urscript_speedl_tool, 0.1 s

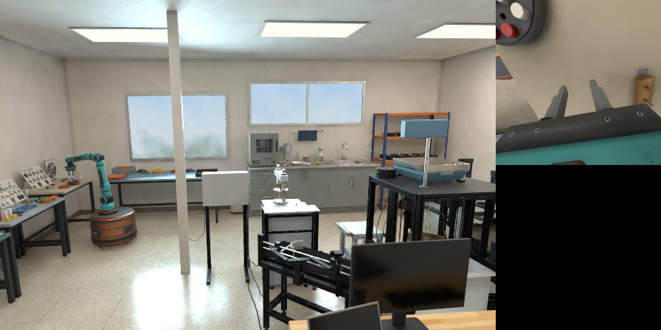R -2597 794 4180, 1 100 -1, -100 1 -8, 42. Base. Camera 897, 0 16 99, 100 1 0

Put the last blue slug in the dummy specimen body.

speedl(in_tool([-0.197, 0.088, 0.012, 0.00, -0.02, -0.13]), a=5)
rq_move(158)
set_base([0.000, 0.000, 0.00])
